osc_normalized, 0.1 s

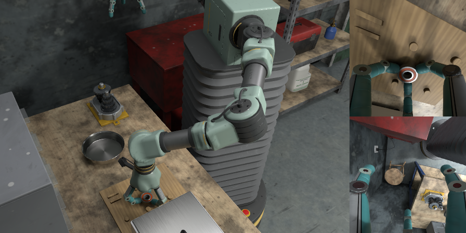R 388 -349 1187, 0 0 -100, 0 100 0, 142, tips 0 -82 147, 71 41 147, -71 41 147. L 470 456 912, 0 0 -100, -35 -94 0, 37, tips 0 26 133, 23 -13 133, -23 -13 133. Base. Camera 565 1104 1812, -20 -73 -65, -97 26 1

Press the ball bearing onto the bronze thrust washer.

[0.000, 0.000, 0.000, 0.000, 0.000, 0.000, -1.00, 0.000, 0.000, 0.000, 0.000, 0.000, 0.000, 0.000, 0.000, 0.000, 0.000, 0.000, 0.000, 0.000, 0.000, 0.000, 0.71, 0.000, -0.021, -0.025, -0.055, 0.033, -0.030, 0.043, 0.021, -0.032, 0.000, 0.000, 0.000]
